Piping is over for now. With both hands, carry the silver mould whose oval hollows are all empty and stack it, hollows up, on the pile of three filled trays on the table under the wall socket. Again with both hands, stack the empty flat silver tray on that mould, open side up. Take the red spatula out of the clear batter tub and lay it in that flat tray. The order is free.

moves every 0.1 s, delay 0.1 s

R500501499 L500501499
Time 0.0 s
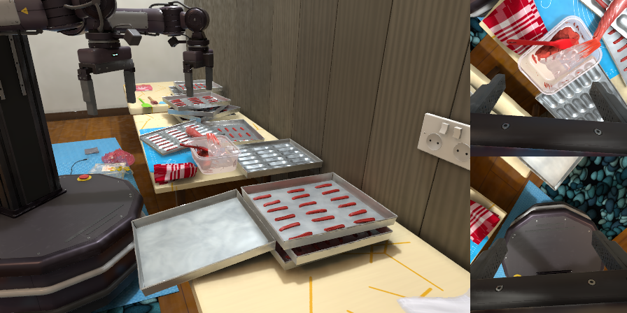C523 R431549434500600500458500409110e346504405 L471557517500600500542500591110e382502508

hold
Re499500507
Re498500512
Re499500512 L500501499
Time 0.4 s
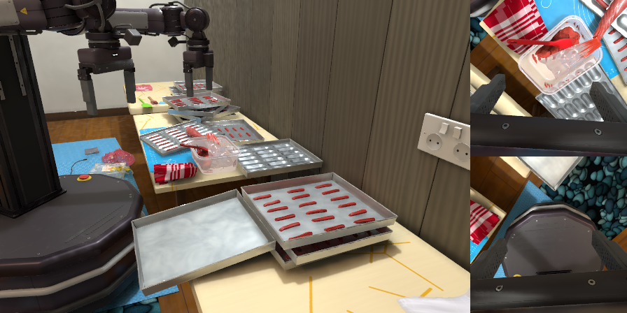C523 R431549434500600500458500409110e345504406 L471557517500600500542500591110e382502507

Re500500512
Re501500513
Re502500514
R503501500500499499460 L501499501500502500460
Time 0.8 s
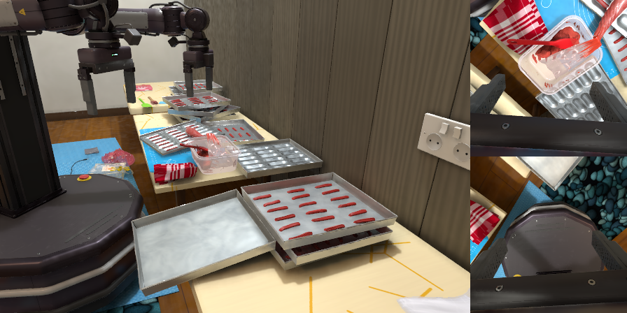C523 R431549434500600500458500409110e345504411 L472557517500600500542500591110e382502507

R508500503500498497460 L505496503501505499460
R517498507500496494460 L511492507501510497460
R527495513500492490460 L518486512502516495500
R536492519501489486466 L525480516503522493500
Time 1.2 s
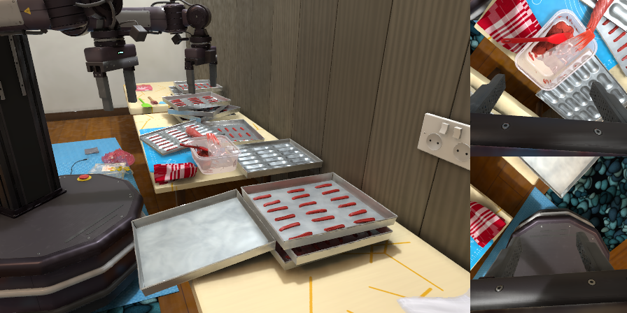C523 R436548437507600500463502407070e347505411 L475554519503600501552498585105e384503507

R543489525501487484500 L530476519504526492460
R545487529502486483500 L532474521505528492460
R542485533503485483500 L533473522506529492460
R538483537503483483500e535494485 L533473522507529492460
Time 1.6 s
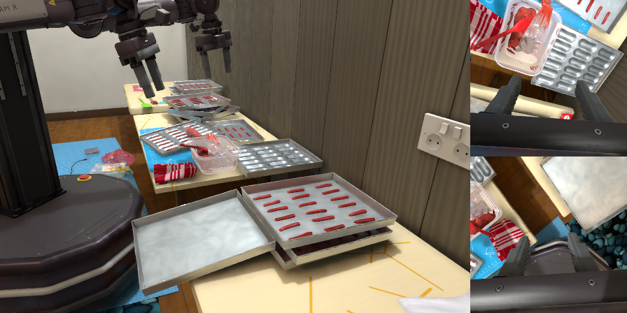C523 R455542449530595506484511402042e360505403 L488543529516599503581485557070e393504505

R534482541504481483500e535492487 L532473522509529492465
R528482544505480485500e531492495 L532472522510529492500
R522482548505478486500 L532472522510529493500
R515483550505475488500 L532473522511528493500
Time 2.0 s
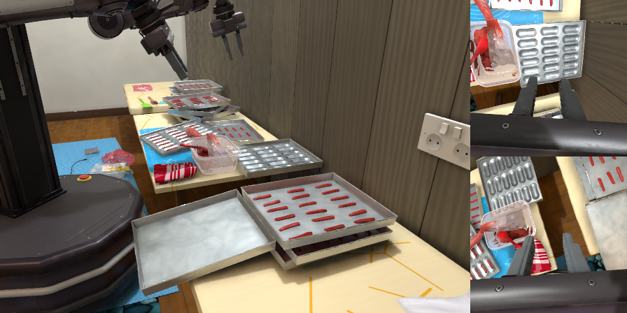C523 R468535465547586520512516402036e375501398 L501532538528596506594472519028e407505505

R506485550505472491500 L532472521512527492500
R496490548505471494500e517495520 L532472522513527493500
R486496541503470498500e521492518 L532472522514527493500
R479501531501470502500e525489515 L532471522515527493500
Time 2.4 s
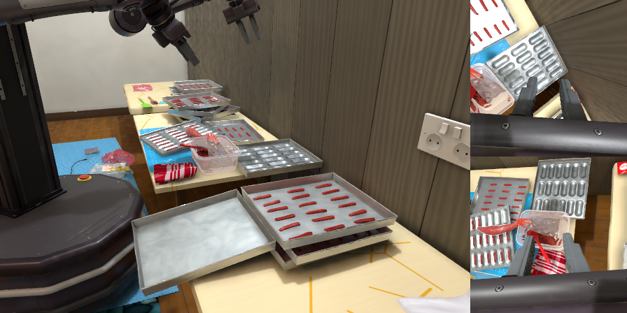C523 R471529487544577545552518417036e383499403 L516519548540591508589463473028e422502508

R476504520499474505500e530485509 L532471521516526493500
R478506510498480506500e529483503 L532471522517525493500
R483506503498486506500e522486502 L531471522517524494500
R489504500498492504500e515491502 L529473520517523494500
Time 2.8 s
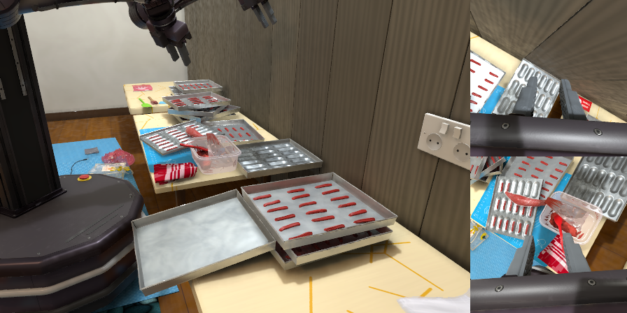C523 R461530497517580557580522445036e394494406 L532505560554583511562469428028e434497519

L526476518516520494500
L519481514513516496500
L513486509509511497500
L507492505505506498500
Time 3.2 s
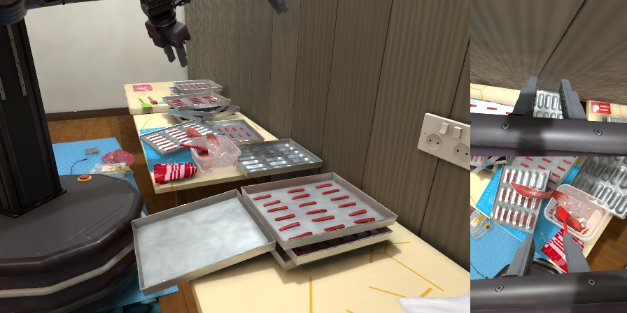C523 R459531497513581557582523448036e397492406 L542496567562577512538484409028e439491533

hold
hold
L499500499
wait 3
R498501499
hold
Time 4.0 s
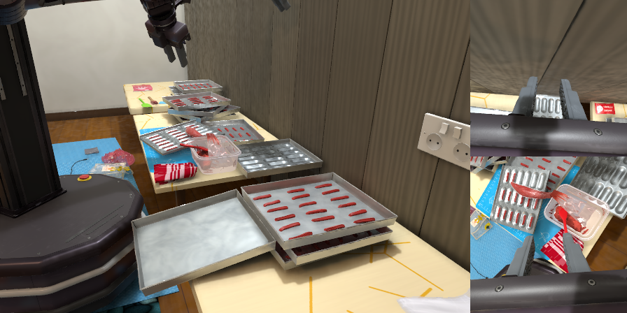C523 R459531497513581557582523448036e397492406 L544494568564576512533487407028e439490536

hold
R499501500
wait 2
R499503500 L498502499
R499507500e502504502 L498507499e502505499
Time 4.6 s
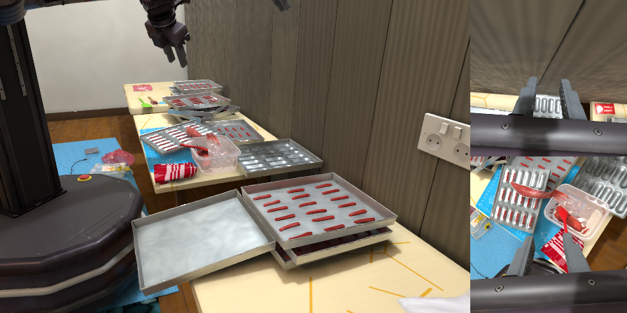C523 R459531497513581557582523448036e397492406 L544494568564576512533487407028e439490536

R499512499e503511502 L499512500e503511499
R499517499e503516502 L499517500e504515500
R500521500e502518502 L499520500e503518501
R499525500e502520502 L499524500e500520502
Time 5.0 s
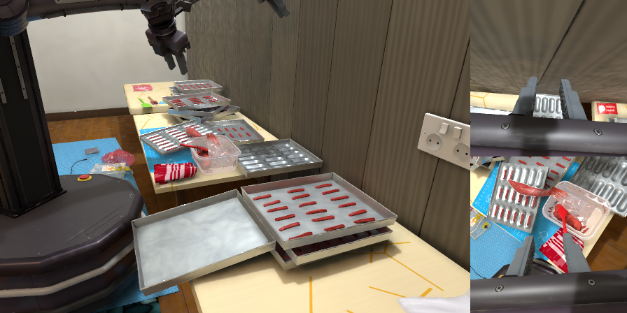C523 R459537497513581557582523448036e397497406 L544500568564576512533487407028e439495536

R499526500e501520502 L499526499e499520503
R499523499e501519502 L499523499e501519502
R499520499e502519502 L499519500e503518501
R499520500e503519502 L499519500e503518500
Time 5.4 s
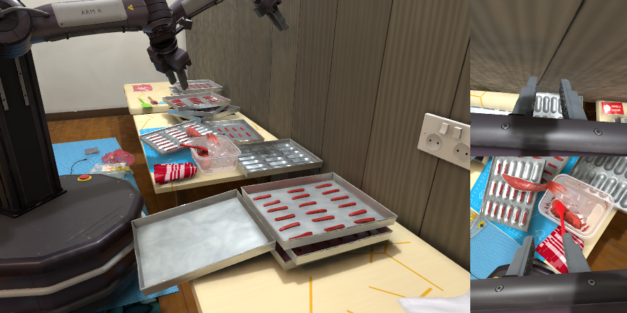C523 R459548497513581557582523448036e396506406 L544511568564576512533487407028e438504537

R499521500e503519502 L499520500e503519500
R500522500e502519503 L499521499e503519500
R500520499e502519503 L499519499e503518500
R499520500e502518502 L499520499e503518500
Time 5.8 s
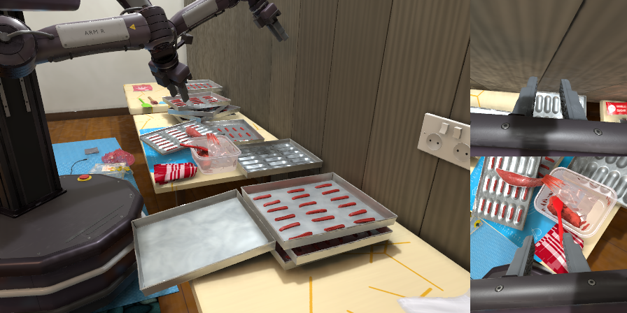C523 R459558497513581557582523448036e396515406 L544520568564576512533487407028e438514537

R499519500e503518502 L499519500e503518500
R499520499e503518502 L499520500e503518500
R499521500e502519502 L500520500e502518501
R499522500e502519502 L499521499e502518501
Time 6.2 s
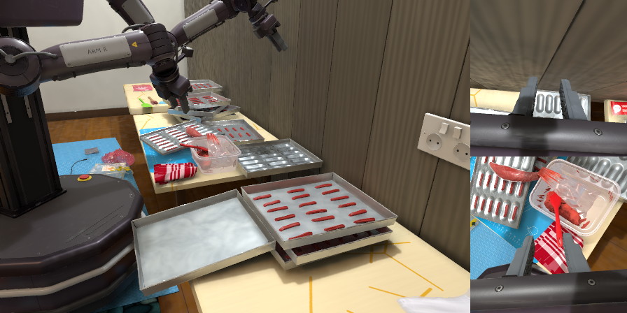C523 R459566497513581557582523448036e397524406 L544529568564576512533487407028e438522537

R500521500e502519502 L499520500e503518500
R500519499e503518502 L499519500e504518499
R499519500e502518502 L499519499e503518500
R499520500e502518502 L499519499e502518500
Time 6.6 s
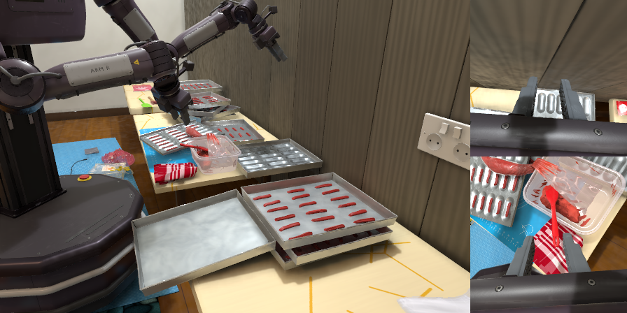C523 R459574497513581557582523448036e397533406 L544537568564576512533487407028e438531537

R499520500e502518502 L499520500e503518500
R500520500e502518502 L499520500e503518500
R500519500e503518502 L500518500e504517500
R499515500e503518502 L500514500e507516498
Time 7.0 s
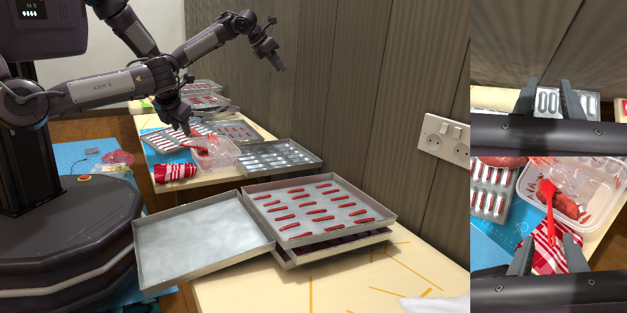C523 R459584497513581557582523448036e397542406 L544547568564576512533487407028e438540537

R499510500e503514503 L499510499e507513497
R499506500e503506502 L499505499e505506498
Re502500502 L499501500e503500500
R499501499
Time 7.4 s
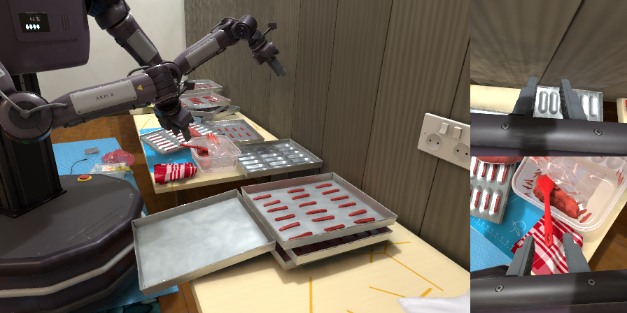C523 R459588497513581557582523448036e397548406 L544550568564576512533487407028e440546536

hold
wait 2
Re505496499
Re509493494
R500501500e512490491
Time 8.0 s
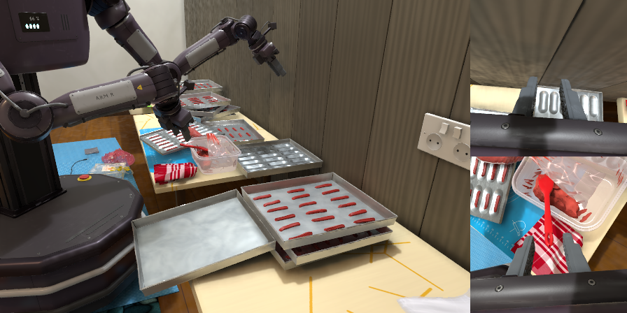C523 R459588497513581557582523448036e397548406 L544550568564576512533487407028e439546536

R500503501e510492494
R501506504e506496501
R501512508
R502518512
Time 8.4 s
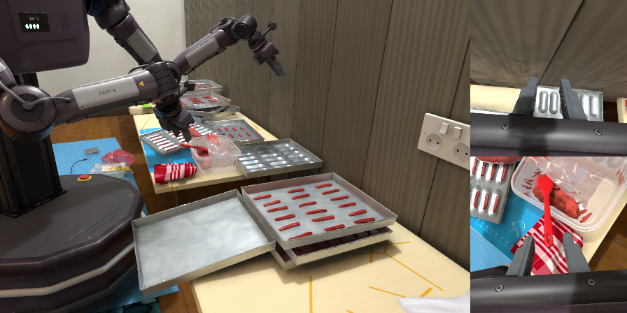C523 R459589498513581557582523448036e401545403 L544551568564576512533487407028e439546536

R502520513
R502518512
R502513509e508493506
R501509506e509492502
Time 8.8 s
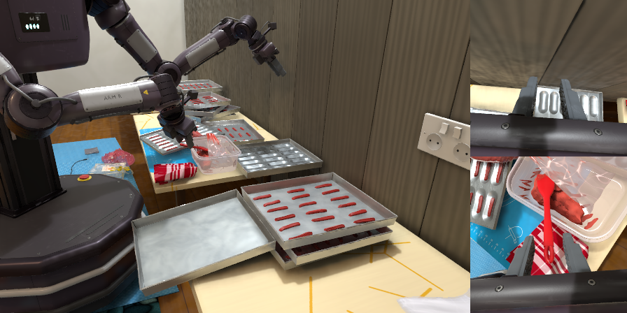C523 R460597503513581557582524448036e401545407 L544551568564576512533487407028e439546536

R500505503e506495501
hold
hold
hold
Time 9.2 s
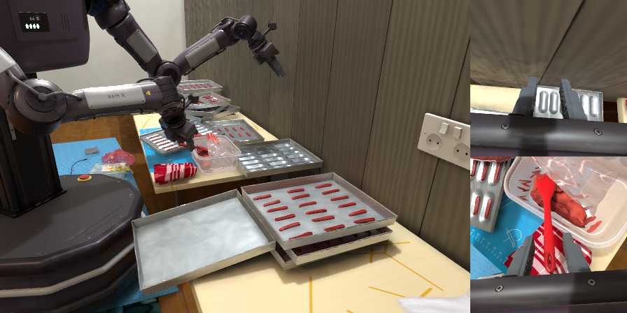C523 R460599505513581557582523448036e403543407 L544551568564576512533487407028e439546536

R500501499500499500464
hold
hold
R499500500
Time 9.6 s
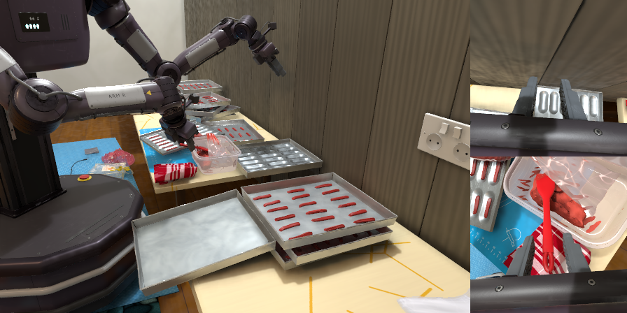C523 R460599505512581557583523449036e403543407 L544551568564576512533487407028e439546536

hold
hold
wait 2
R499499499
R498497498
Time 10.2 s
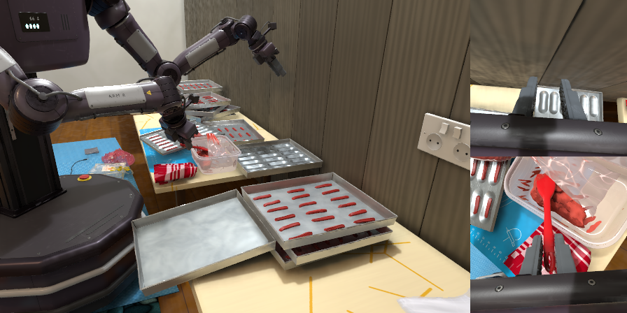C523 R460599505512581557583524449015e403543407 L544551568564576512533487407028e439546536

R498493496
R497488493
R495482490
R493476488
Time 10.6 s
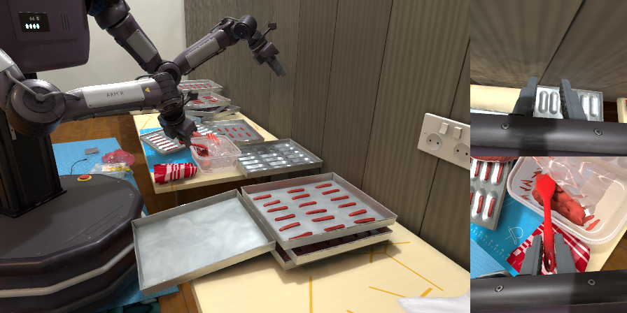C523 R460596503512581557583523449015e403543405 L544551568564576512533487407028e439546536

R493472486
R493471484500501499500
R495473479501501498500
R498480472502502497500
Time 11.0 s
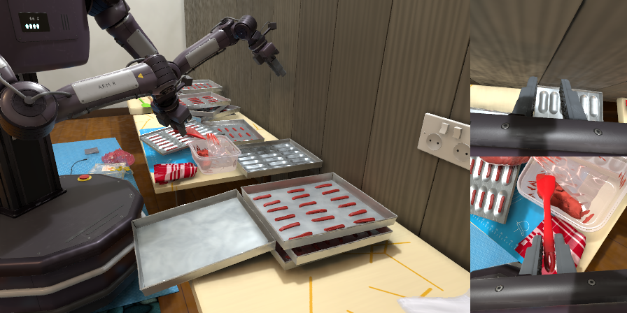C523 R457585498513581557582523448015e402543400 L544551568564576512533487407028e439546536

R500489464502503496500
R502497457503503493500
R505503452503504492500
R506505450503505492500
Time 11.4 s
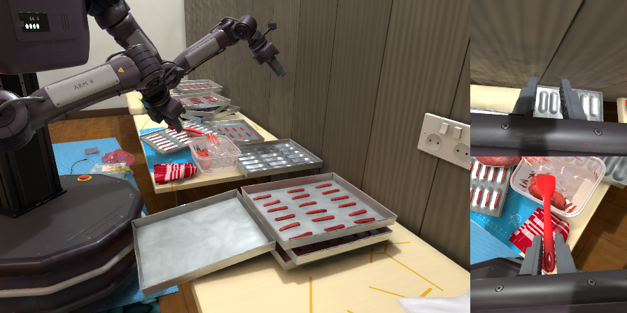C523 R457577481521578559582519445015e395545386 L544551568564576512533487407028e439546536

R505506450504505491500
R505506450504505491500
R505508450503505492500
R506512452503504492500
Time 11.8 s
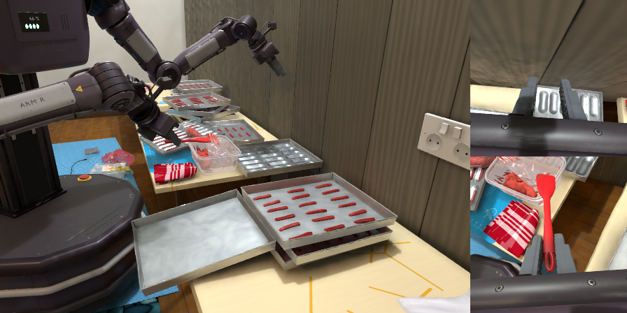C523 R460579462534572560580512441015e378546370 L544551568564576512533487407028e439546536

R506517454503504491500
R506521454503505492500
R506523455503505492500
R506525456503505492500
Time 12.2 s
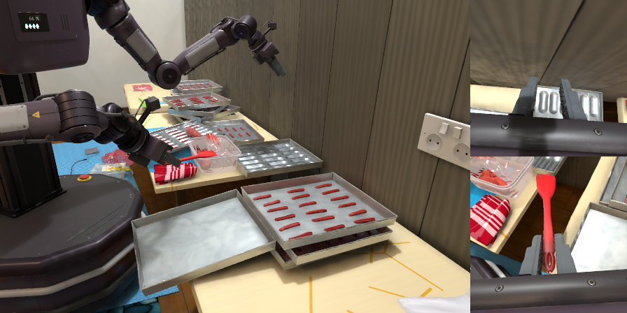C523 R463586438548563561576505435015e363544361 L544550568564576512533487407028e439546536

R506526456503504492500
R506527456503504493500
R506526456503505493500
R505526459503504493500
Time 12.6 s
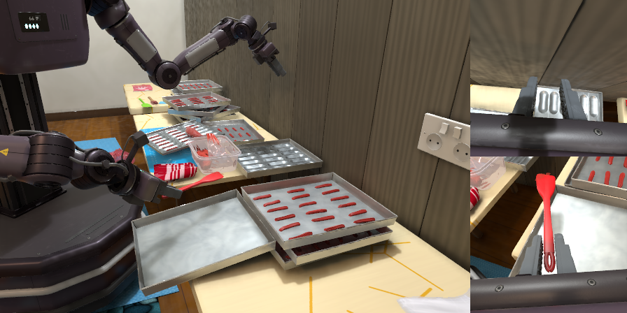C523 R467597418559554560572499430015e355543359 L544550568564576512533487407028e439546536

R504526464502504494500
R504526472502503495500
R502524482501502497500
R501521491500501498500
